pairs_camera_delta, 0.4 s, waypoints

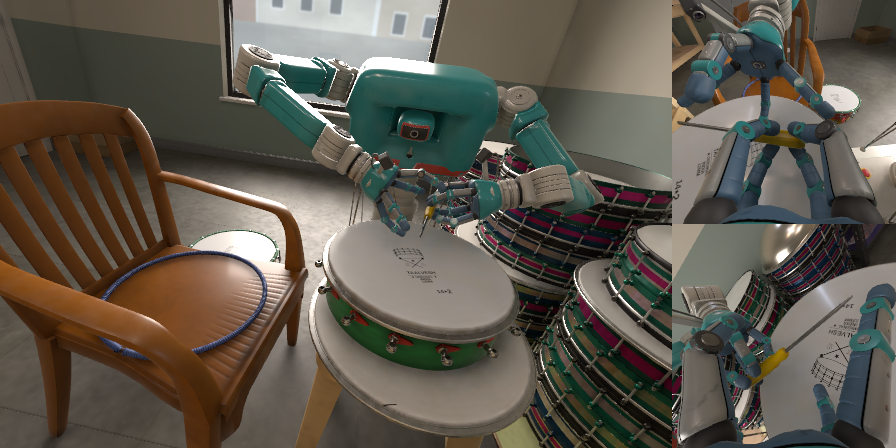R 164 -27 594, 79 60 -7, -47 69 55, 109, tips 0 -61 123, 96 0 109, 0 62 124, -96 0 108. L 205 -36 635, -95 16 27, -4 -91 41, 18, tips 0 15 122, 15 0 122, 0 -16 122, -16 0 122. Camera 959, 11 -88 -46

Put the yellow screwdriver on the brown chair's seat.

R: position x=+9 y=+5 z=+1 grip=-10 thumb thumb_x=+0 thumb_y=+5 thumb_z=+0 index index_x=+0 index_y=+0 index_z=+0 middle middle_x=+0 middle_y=-6 middle_z=+0 ring ring_x=+0 ring_y=+0 ring_z=+0 | L: position x=+0 y=+0 z=+0 grip=-15 thumb thumb_x=-2 thumb_y=-22 thumb_z=-14 index index_x=-28 index_y=+3 index_z=-19 middle middle_x=-6 middle_y=+30 middle_z=-22 ring ring_x=+32 ring_y=+3 ring_z=-24
